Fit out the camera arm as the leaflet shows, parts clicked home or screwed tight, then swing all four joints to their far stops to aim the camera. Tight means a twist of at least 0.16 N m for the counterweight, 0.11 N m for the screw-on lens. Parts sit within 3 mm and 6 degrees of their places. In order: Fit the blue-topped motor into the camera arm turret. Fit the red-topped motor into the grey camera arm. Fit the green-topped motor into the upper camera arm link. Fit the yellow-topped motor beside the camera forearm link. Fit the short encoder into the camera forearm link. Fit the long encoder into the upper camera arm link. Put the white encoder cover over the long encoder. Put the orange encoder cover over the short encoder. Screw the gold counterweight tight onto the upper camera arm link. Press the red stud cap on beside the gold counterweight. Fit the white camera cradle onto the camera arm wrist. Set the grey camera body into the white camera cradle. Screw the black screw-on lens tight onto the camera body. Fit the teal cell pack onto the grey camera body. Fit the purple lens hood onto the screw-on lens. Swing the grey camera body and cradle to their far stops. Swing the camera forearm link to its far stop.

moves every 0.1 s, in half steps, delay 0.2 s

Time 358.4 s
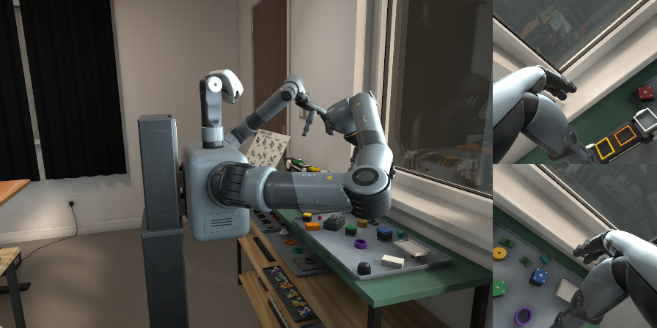C512 R594562511500600500597500524096t517487622i529606624m506607625r482607621e563549423 L574539605501600500403501477096t517513622i529394623m506393625r482393621e487549631

hold
R500496490
R500492477500502500500
R503490449500504500500
R507492415500504500500
R507494390500506500500
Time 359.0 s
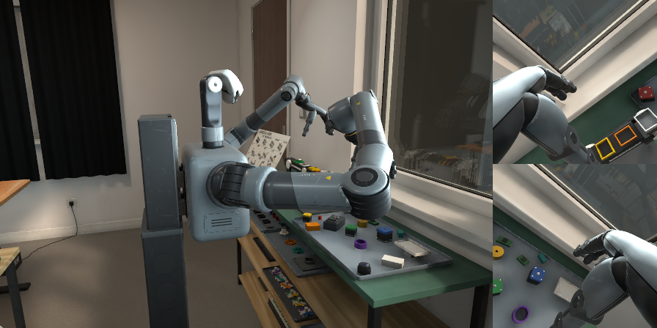C512 R594561508500600500597500523096t517487622i529606623m506607625r482607621e562548421 L574539605501600500403500477096t517513622i529394623m506393625r482393621e487549631

R507494374500508500500
R506494370500508500500e403490404
R506496370500508500500
R506496393
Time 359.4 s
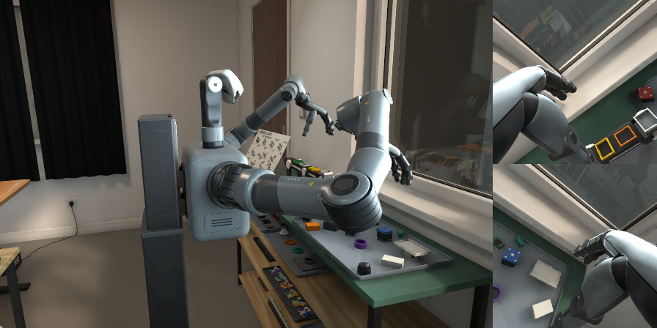C512 R596560484500600500598500518096t517487622i529606623m506607625r482607621e549547403 L574539605501600500403500477096t517513622i529394623m506393625r482393621e487549631

R504496425498504501500
R505496445498504501500
R505498455e445466485
R502498455500502500500e472512487
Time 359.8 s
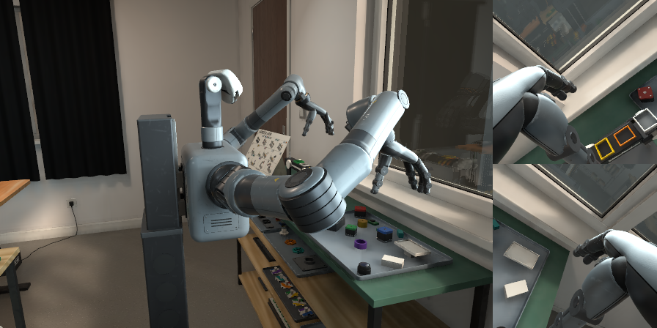C512 R597559463500600500599500515096t517487622i529606623m506607625r482607621e528541389 L574539605501600500403501477096t517513622i529394623m506393625r482393621e487549631

R503498439500504500500e492562483
R506498405500506500500e489594480
R508498381500508500500e482596484
R507498374498508501500
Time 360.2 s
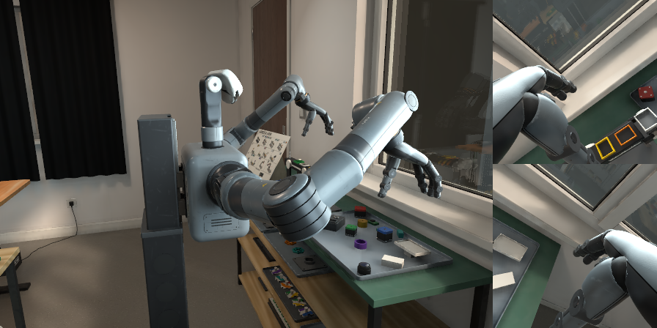C512 R598558451500600500599500513096t517487622i529606623m506607625r482607621e521543386 L574539605501600500403500477096t517513622i529394623m506393625r482393621e487549631

R505496388498508501500
R504498415
R502500445498504501500
R503500475
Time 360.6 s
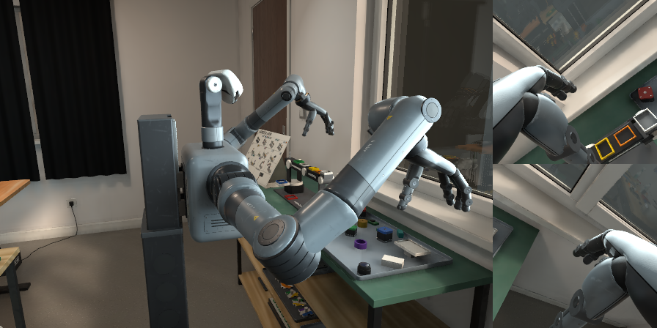C512 R599558426501600501600499507096t517487622i529606623m506607625r482607621e516560383 L574539605501600500403501477096t517513622i529394623m506393625r482393621e487549631

hold
hold
hold
hold
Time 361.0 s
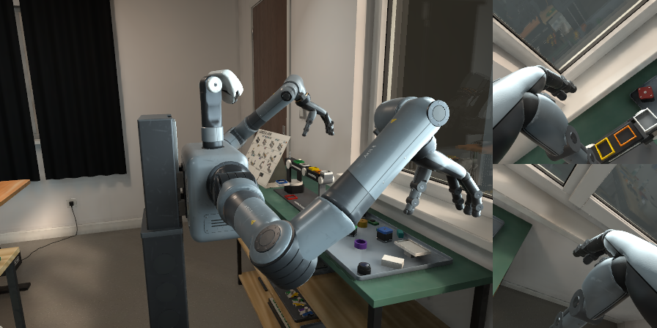C512 R599558421500600501600500506096t517487622i529606623m506607625r482607621e515563383 L574539605501600500403500477096t517513622i529394623m506393625r482393621e487549631

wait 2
Lr501516502
Lr504543493
Lr505563466
Lr503550448
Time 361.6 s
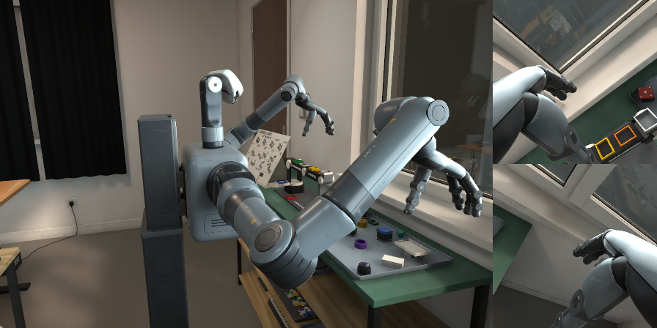C512 R599558421500600500600500506096t517487622i529606623m506607625r482607621e515562383 L574539605501600500403500477096t517513622i529394623m506393625r482396622e487549631

Lr501525457
hold
Lr500501493
Lt500499501i500501501m500502500r500500495
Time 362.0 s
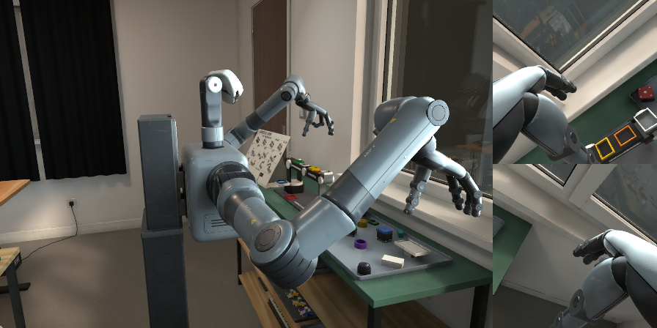C512 R599558421500600500600500506096t517487622i529606623m506607625r482607621e515562383 L574539605501600500403500477096t517513622i529394623m506393625r487460576e487549631

L502498493500502500500t500493502i499507501m500507500
L506500485501506502500t500489502i499511501m500512500
L514516466503516500500t500490501i499514501m500512500
L523538443506526501500t500489500i499512500m500512500
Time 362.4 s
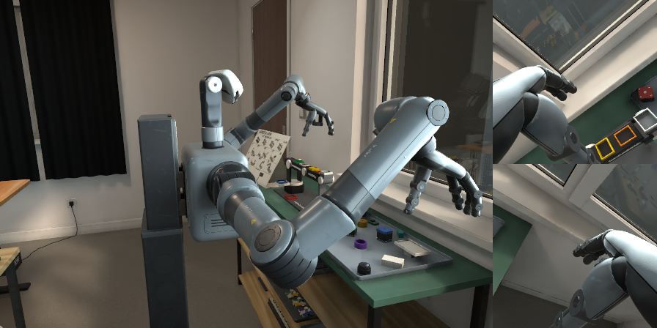C512 R599558421500600500600500506096t517487622i529606623m506607625r482607621e515562383 L574539605501600500403501478096t517511622i529397624m506395625r487460568e487549631

L532556421507536499500t500490500i499512500m500512500
L538564406507542499500t500489500i499510500m500512500
L538570400508546501500t500494500i500505500m500505500
L538570400509546498500t500496500i500503500m500504500
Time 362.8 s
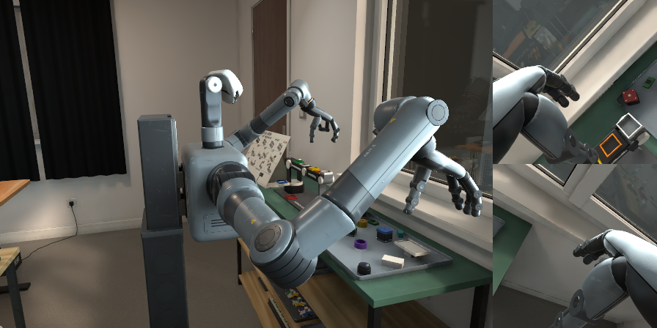C512 R599558421500600500600500506096t517487622i529606623m506607625r482607621e515562383 L579546593500600504400501495069t517498624i527413625m506411625r487460567e493552630

L538572400507544497500t500496500m500502500
L538570400507544497500
L538570400507546497500t500495500i500503500m500503500r500500499
L537570402506546495500t499500500i500501500m500501500
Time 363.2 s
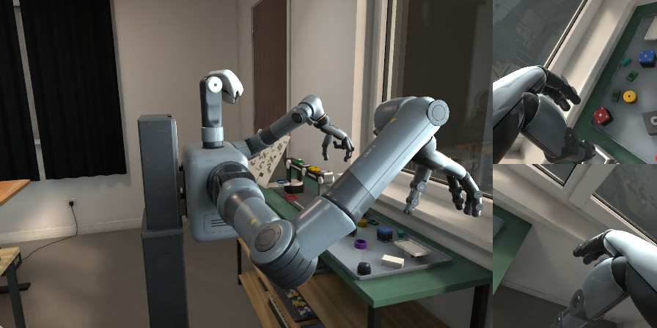C512 R599558421500600500600500506096t517487622i529606623m506607625r482607621e515562383 L588561572503599510404500529056t517491624i527418625m506418625r487460567e504560625

L537572402506546495500t500499500
L538572403505546493500i500499500m500499500
L539570402507544492500r500500501
L538570403505544491500
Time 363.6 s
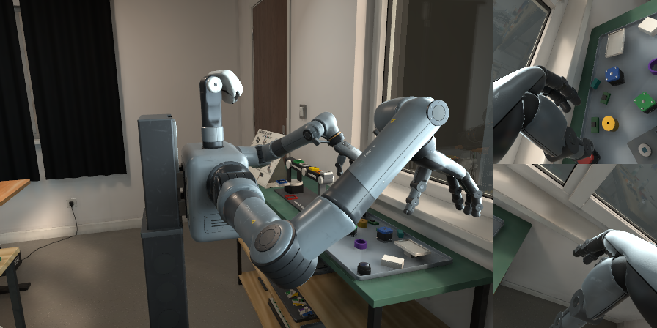C512 R599558421500600500600500506096t517487622i529606623m506607625r482607621e515562383 L596576551509598514419499559051t517488624i527420625m506420625r487460566e515567617

L538568406504544492500
L535566413504542492500
L530556432502532493500
L522542454501518494500
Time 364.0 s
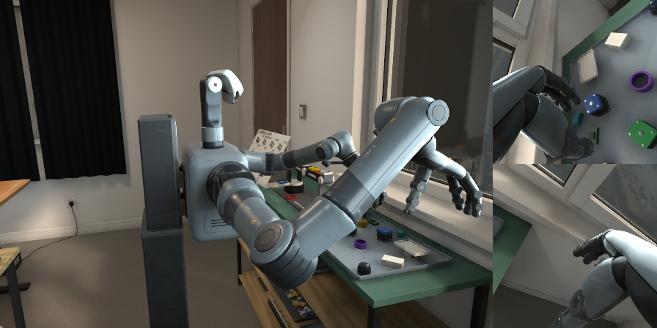C512 R599558421500600500600500506096t517487622i529606623m506607625r482607621e515562383 L605591530519597514443499582051t517487624i527419625m506419625r487460567e525573606

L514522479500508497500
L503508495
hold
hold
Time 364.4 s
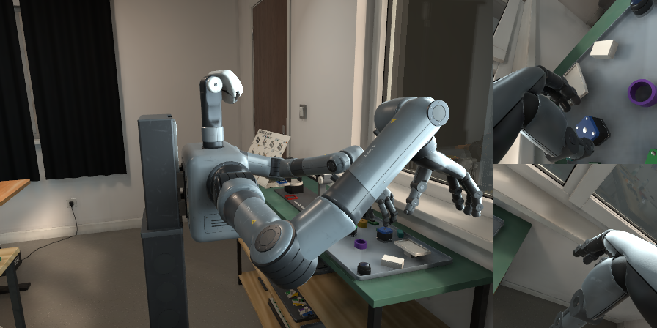C512 R599558421500600500600500506096t517487622i529606623m506607625r482607621e515562383 L610600519525596513457499590051t517487624i527419625m506419625r487460567e530576598

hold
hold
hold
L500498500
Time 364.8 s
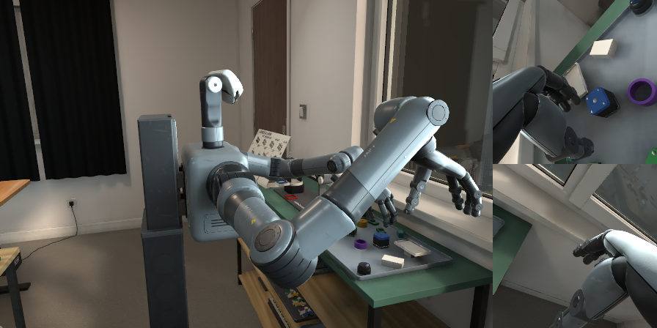C512 R599558421500600500600500506096t517487622i529606623m506607625r482607621e515562383 L610600519525596512457499590051t517487624i527419625m506419625r487460567e530576598

L495494491500506500500
L485490478500514500500
L476492460498526501500
L472498448498536501500
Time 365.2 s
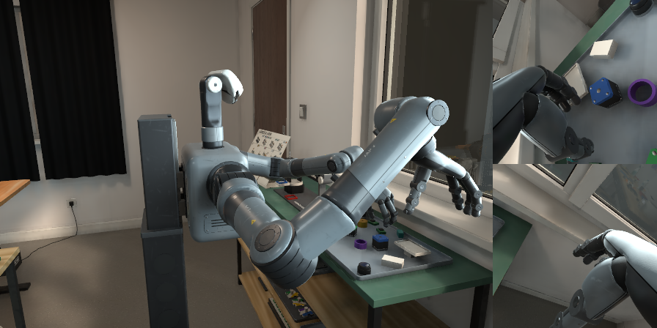C512 R599558421500600500600500506096t517487622i529606623m506607625r482607621e515562383 L609600518525596512459499591051t517487624i527419625m506419625r487460567e530576598

L477506455500530500500
L485510468500518500500
L493508485
hold
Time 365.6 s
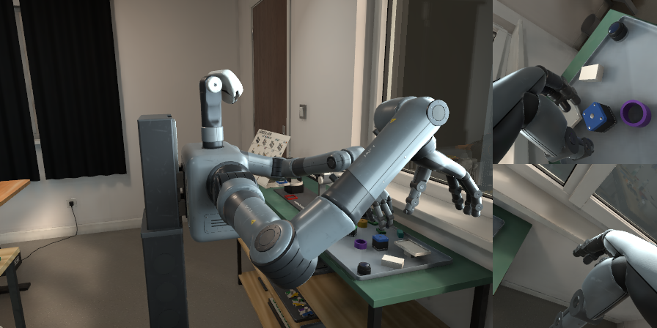C512 R599558421500600501600500506096t517487622i529606623m506607625r482607621e515562383 L604600509527596506479500598051t517487624i527419625m506419625r487460567e532576595

hold
hold
L502520496
L505542493500502500500
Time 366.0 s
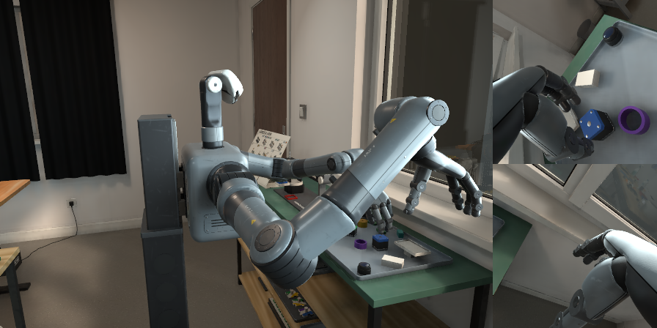C512 R599558421500600500600500506096t517487622i529606623m506607625r482607621e515562383 L603601507527596505482500598051t517487624i527419625m506419625r487460567e532576594

L509550495
L510544500
L506526501
hold
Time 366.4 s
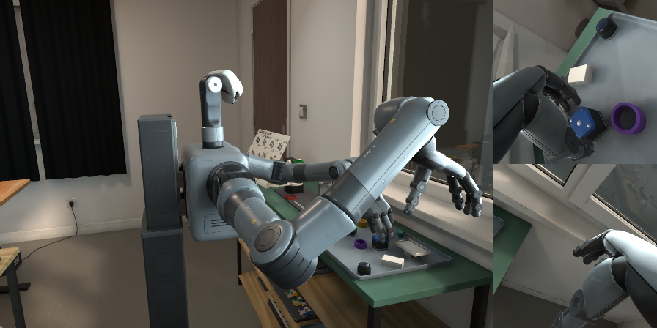C512 R599558421500600501600500506096t517487622i529606623m506607625r482607621e515562383 L605609506527596505483500599051t517487624i527419625m506419625r487460567e532579593

hold
hold
L500500500t500494500i499506500m500506500
L500502500t500489500i499511500m500511500
Lt500488500i499512500m500512500
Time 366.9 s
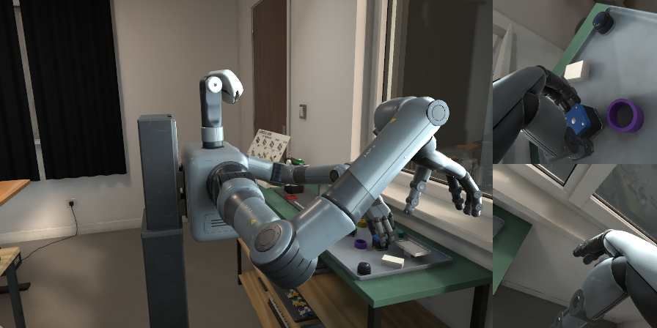C512 R599558421500600501600500506096t517487622i529606623m506607625r482607621e515562383 L605611506527596505483500598051t517487624i527419625m506419625r487460567e531580592

Lt500489500i499512500m500512500
Lt500496499i500503499m500502499r500500499
Lt502482495i499508497m500507496r500500498
Lt503469489i499514495m500512494r500500497
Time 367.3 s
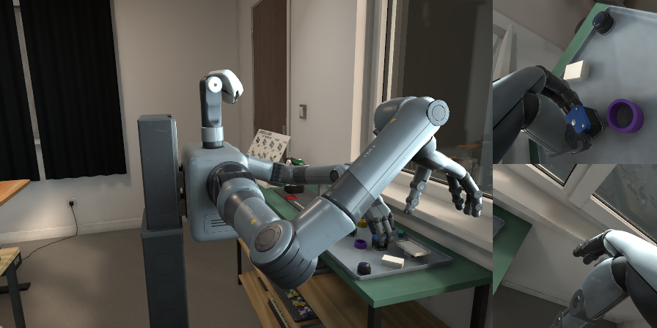C512 R599558421500600501600500506096t517487622i529606623m506607625r482607621e515562383 L605611506527596505483500598034t517480624i526429626m506429626r487460567e531580592

L500496500t504465488i499516495m500515494r500500497
L497478500i498518495m500517494r500500497
L493458503i498519495r500500497
L477450523r500500497
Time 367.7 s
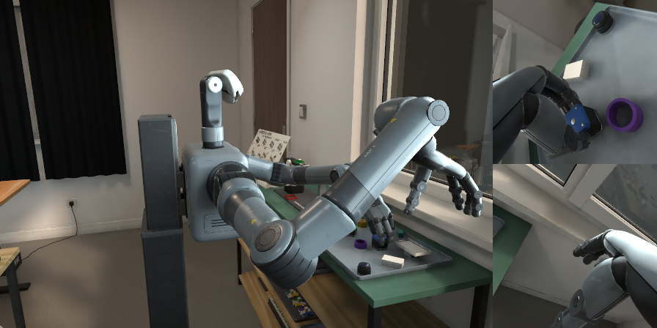C512 R599558421500600501600500506096t517487622i529606623m506607625r482607621e515562383 L605611506526596505483499598032t517477623i526429624m506429624r487460564e531580592

L461450547t504466488r500500497e476480553
L445460575500498500500
L436470592r500499497
L429482600
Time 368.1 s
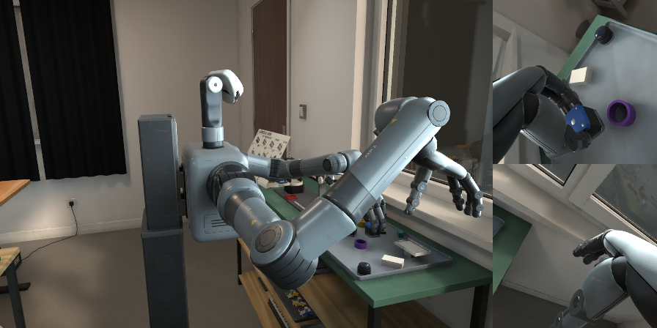C512 R599558421500600501600500506096t517487622i529606623m506607625r482607621e515562383 L599601513527596505483500598032t517478623i526430625m506429624r487460560e529577598

L430486602500498500500
L432490603r500499499
L432490603501498502500
L430492605
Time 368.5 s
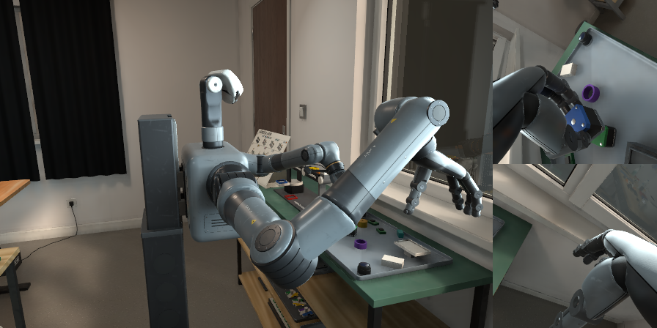C512 R599558421500600501600500506096t517487622i529606623m506607625r482607621e515562383 L585597534528596505481501598032t517478623i526430625m506429624r487459558e513576616

L432492603r500499499
L433492605500498503500
L437492607
L444492609502498503500
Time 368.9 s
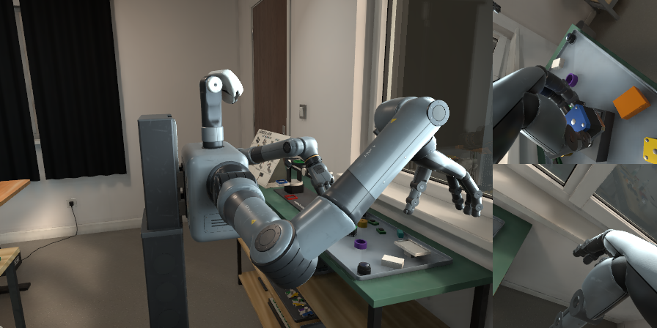C512 R599558422500600501600500506096t517487622i529606623m506607625r482607621e515562383 L570595556528596505480501598032t517478623i526430625m506429624r487458557e489571629

L449492610502498503500
L456490612501498502500e411478494
L460490616501498502500e426516490
L465490620e443532489
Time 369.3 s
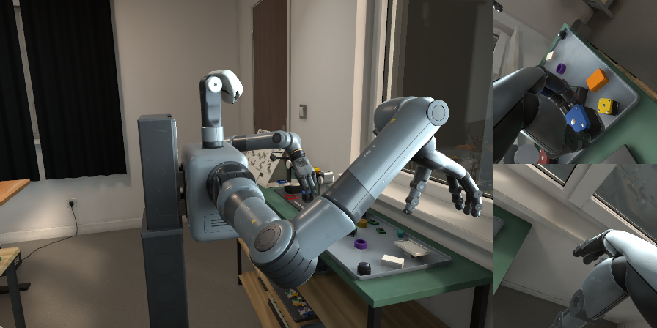C512 R599558421500600501600500506096t517487622i529606623m506607625r482607621e515562383 L559594579527596506479500598032t517478623i526430625m506429624r486458557e464558633

L471490623501498502500e458530490
L476490624501496502500e478522492
L478490623e486512496
L479490624
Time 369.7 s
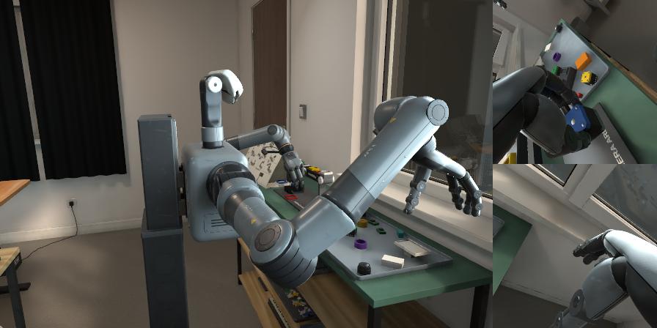C512 R599558422500600501600500506096t517487622i529606623m506607625r482607621e515562383 L552592605528596506478501597032t517478623i526430625m506429624r486458557e451564631

L479492624501498502500
L481492623501496502500
L478494620e515480506
L479494614501498502500
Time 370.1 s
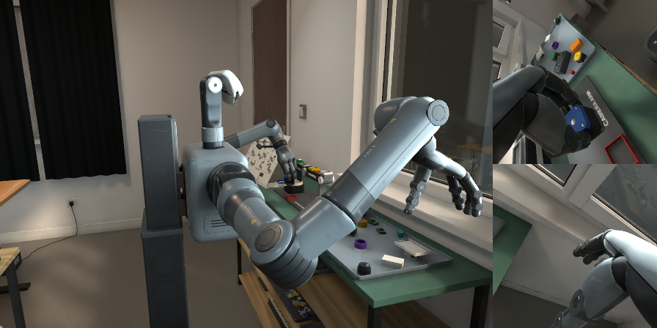C512 R599558421500600501600500506096t517487622i529606623m506607625r482607621e515563383 L547590630527596506476501597032t517478623i526430625m506429624r486458557e449566630

R499500498 L481498605
L487508582501498502500
L489514557
L494510531
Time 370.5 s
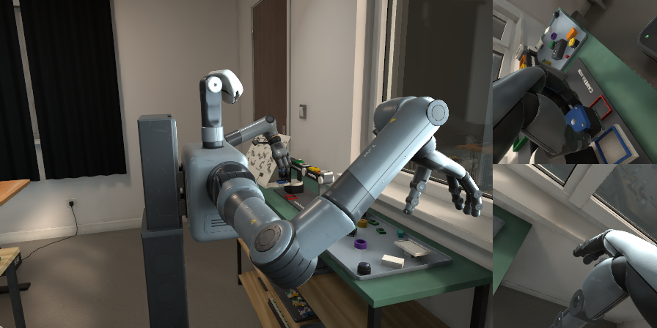C512 R599558421500600501600500506096t517487622i529606623m506607625r482607621e515563383 L543590653527596506475501597032t517478623i526430625m506429624r486458557e454563631

hold
L498498501
hold
hold
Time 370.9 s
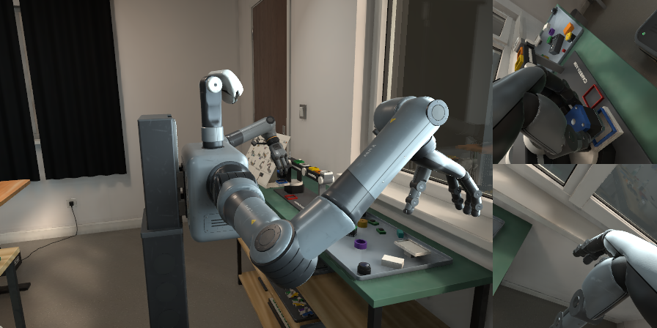C512 R599558422500600500600500506096t517487622i529606623m506607625r482607621e515563383 L542592659527596507475500597032t517478623i526430625m506429624r486458557e456563632

L500506500500498500500
L500514500
L500518500
L500514500
L500512500
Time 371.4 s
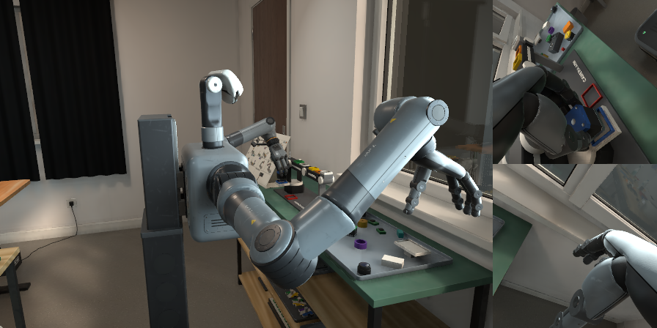C512 R599558421500600500600500506096t517487622i529606623m506607625r482607621e515563383 L542593659526596507474500596032t517478623i526430625m506429624r486458557e456564632

L499512498
hold
hold
hold
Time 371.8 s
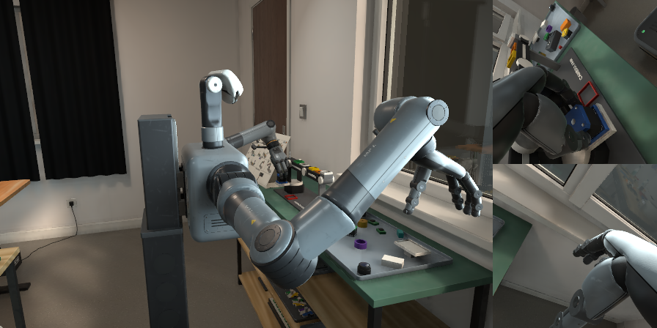C512 R599558421500600500600500506096t517487622i529606623m506607625r482607621e515562383 L542596659526596507474500597032t517478623i526430625m506429624r486458557e456565632

L500510500
L500516500e497498500
L498522501
L500528503
L500530503
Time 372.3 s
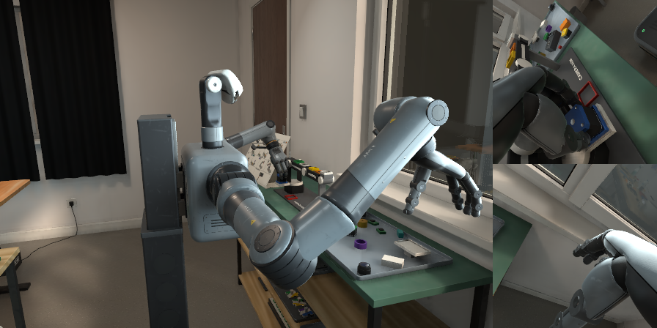C512 R599558421500600501600500506096t517487622i529606623m506607625r482607621e515562383 L542597659527596507474500597032t516478623i526430625m506429624r486458557e456565632

L500526503
L500516503
L500506503
L500498503
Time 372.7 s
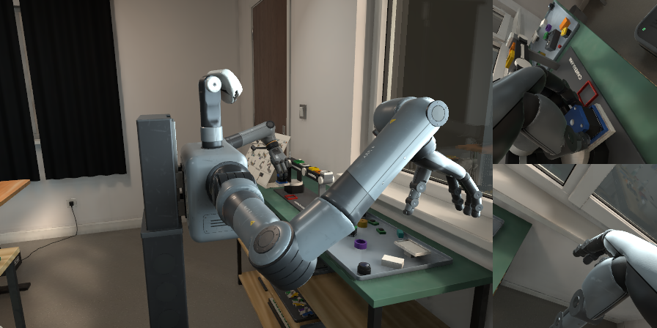C512 R599558421500600501600500506096t517487622i529606623m506607625r482607621e515563383 L542597659527596508473500596031t515478623i526431624m506430624r486458557e455565631

L500492503
L500492500
hold
hold
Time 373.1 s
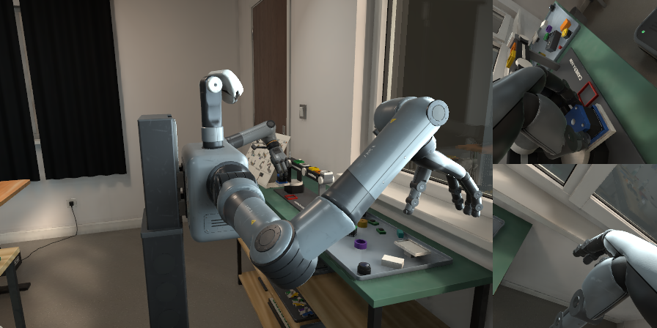C512 R599558421500600500600500506096t517487622i529606623m506607625r482607621e515563383 L542597659526596507474500597032t516478623i526430625m506429624r486458557e456564632

L500498500t502482496i499509498m500509498
L500500500t499500500i500501500m500501500
Lt500501500i500499500m500499500
Lt500501500i500498500m500498500
Lt500501500i500498500
Lt500502500i500498500m500498500
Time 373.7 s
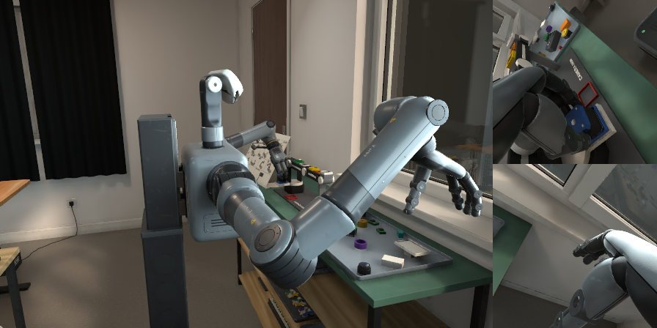C512 R599558421500600501600500506096t517487622i529606623m506607625r482607621e515562383 L542597659526596507474500597035t516480624i526429625m506428625r486458557e456564632

Lt500509500i501492500m500491500r500501504
Li501491500m500489500r500502506
Lm500492500r500502508
Lt501502500m500498500
L497496500r500500504
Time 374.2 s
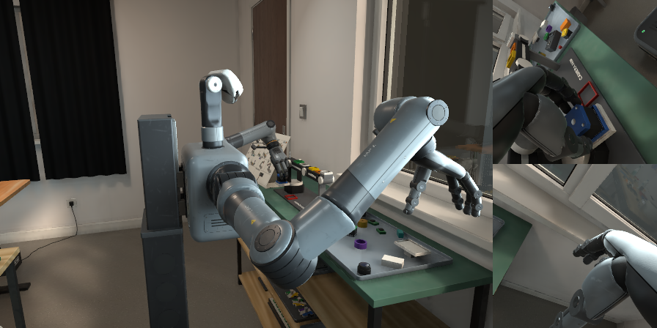C512 R599558421500600500600500506096t517487622i529606623m506607625r482607621e515562383 L542597659526596507474500596049t516487624i526421625m506420625r487459560e456564632

L494474499
L492452496
L499444498r500500501
L507448502e514472504
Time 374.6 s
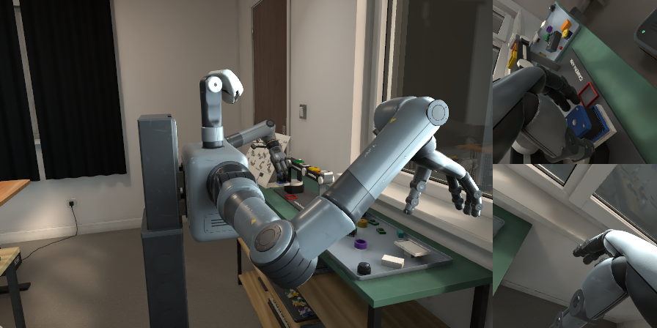C512 R599558421500600500600500506096t517487622i529606623m506607625r482607621e515562383 L542594659527596507474500596054t517489624i527418625m506418625r487460566e455564632

L507468502e507478502
hold
hold
hold
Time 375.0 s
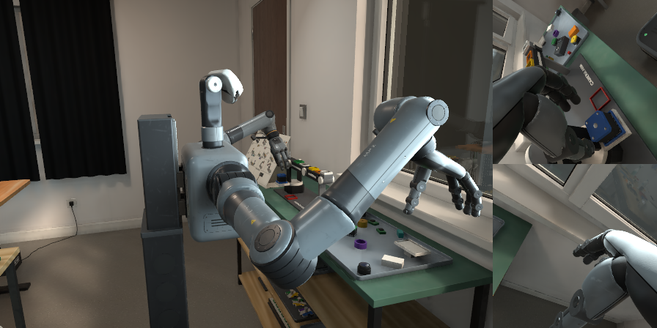C512 R599558421500600501600500506096t517487622i529606623m506607625r482607621e515563383 L542584659526596507474500597054t517489624i527418625m506418625r487460567e457559632

hold
R500496500e500496500 L500494500e500496500
R500488500e500486500 L500486500e500488500
R500478500e500476500 L500478500e500478500
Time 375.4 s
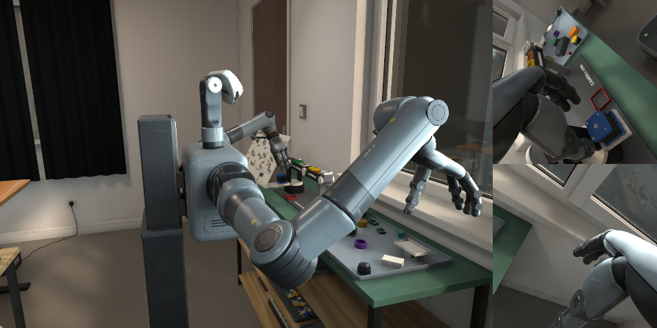C512 R599558421500600500600500506096t517487622i529606623m506607625r482607621e515563383 L542584659526596507474500597054t517489624i527418625m506418625r487460567e457559632

R500468500e501470502 L500470500e500470500
R500460500e501462502 L500460500e500462500
R500454500e500454500 L500454500e500454500
R499448498e503448500 L500448500e502452499
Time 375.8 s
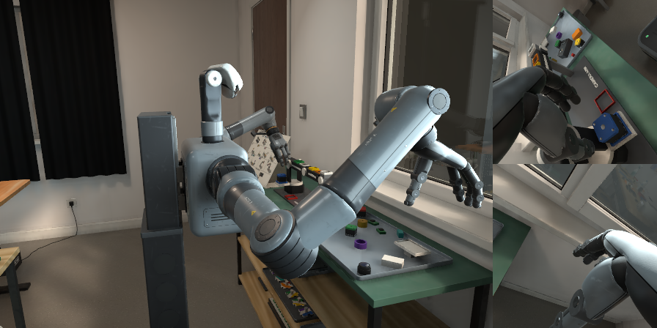C512 R599552421500600501600500506096t517487622i529606623m506607625r482607621e515558383 L542578659526596507474500597054t517489624i527418625m506418625r487460567e457555632

R499446498e503448500 L500446500e500452500
R500456500e500454500 L500454500e497456500
R500458500e500458500 L500458500e500458500
R500460500e500460500 L500460500e500460500
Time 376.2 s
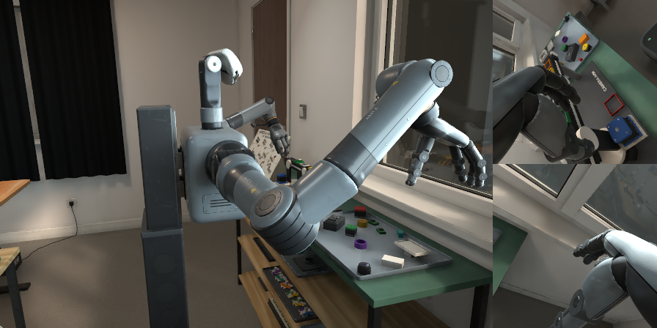C512 R599541421500600500600500506096t517487622i529606623m506607625r482607621e515547383 L542567659527596507474500597054t517489624i527418625m506418625r487460567e457544632

R500462500e500462500 L500462500e500464500
R500464500e500464500 L500464500e500464500
R500462500e501462502 L500462500e500464500
R500458500e500458500 L500460500e497460500
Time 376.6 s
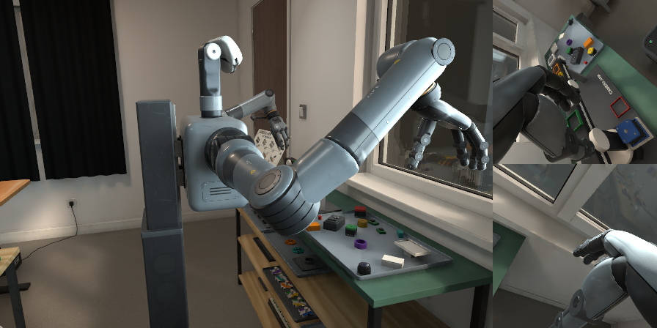C512 R599533421500600500600500506096t517487622i529606623m506607625r482607621e515539383 L542559659526596507474500597054t517489624i527418625m506418625r487460567e457536632

R500458500e500458500 L500460500e497460500
R499462498e500462500 L498460501e500460500
R500466500e500466500 L500464500e500464500
R500466500e500466500 L500466500e500466500
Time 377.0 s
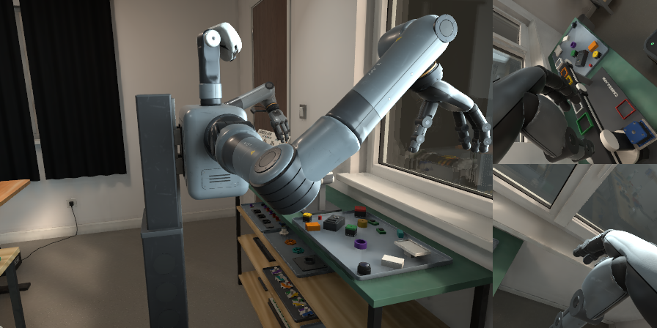C512 R599524421500600500600500506096t517487622i529606623m506607625r482607621e515530383 L542550659526596507474500597054t517489624i527418625m506418625r487460567e457527632

R500466500e500466500 L500468500e497468500
R500470500e500470500 L500470500e497470500
R498472501e500472500 L500470500e499470498
R500464500e500466500 L500464500e500466500
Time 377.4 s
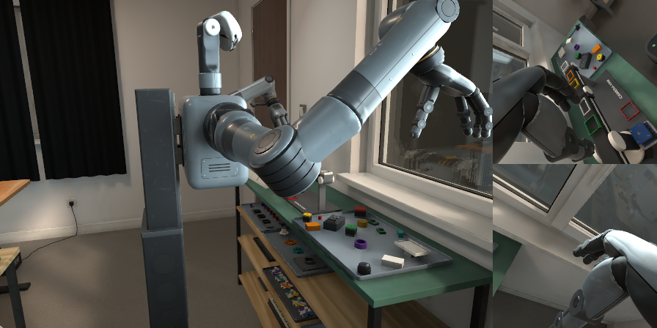C512 R599517421500600500600500506096t517487622i529606623m506607625r482607621e515523383 L542543659526596507474500597054t517489624i527418625m506418625r487460567e457520632

R500462500e500462500 L500462500e500464500
R500464500e500464500 L500466500e497464500
R500466500e500466500 L500466500e497466500
R500466500e500466500 L500466500e499468498
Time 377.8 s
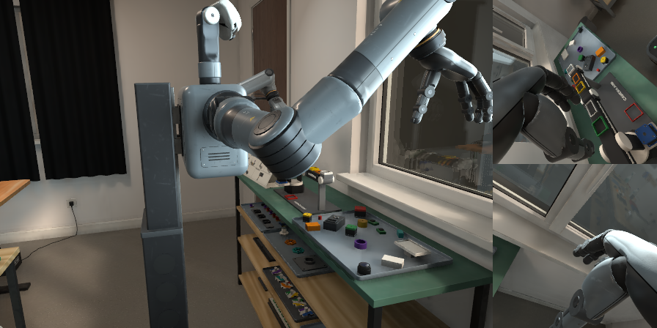C512 R599509422500600500600500506096t517487622i529606623m506607625r482607621e515515383 L542536659527596507474500597054t517489624i527418625m506418625r487460567e457512632

R500462500e500462500 L500462500e499462498
R499458498e500458500 L500456500e497456500
R499462498e500462500 L499460498e500462500
R500464500e500464500 L499464498e500466500
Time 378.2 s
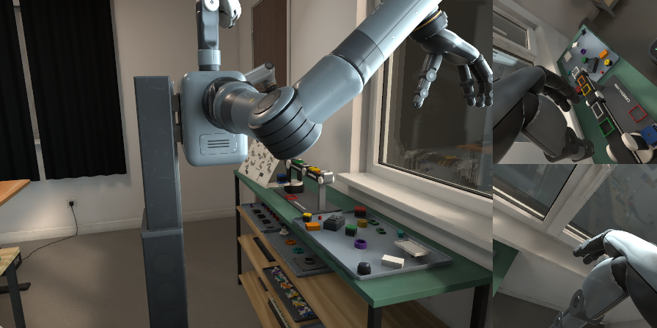C512 R599501422500600501600500506096t517487622i529606623m506607625r482607621e515508383 L542528659527596507474500597054t517489624i527418625m506418625r487460567e457505632

R500468500e500466500 L500468500e499466498
R500474500e497472500 L501476502e497468500
R500484500e497480500 L500484500e497478500
Re501490502
